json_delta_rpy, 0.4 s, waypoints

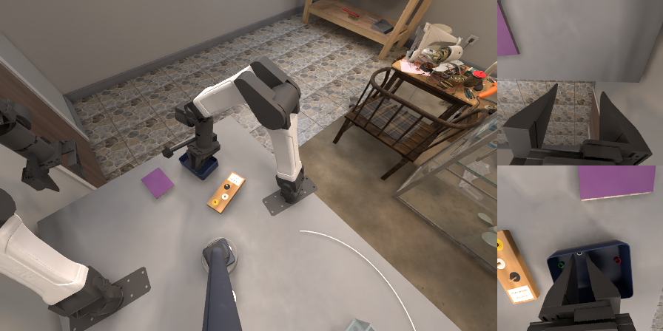R 313 -51 30, -10 25 -96, 93 36 0, 19. L 398 296 110, -4 -2 -100, 2 100 -2, 75. Camera -101 -35 631, 46 -27 -85, -51 -86 0

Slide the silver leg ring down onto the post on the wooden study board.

{"right": {"position": {"x": -1.5, "y": 1.9, "z": -10.0}, "rotation": {"roll": 0.0, "pitch": 0.0, "yaw": 0.1}}}
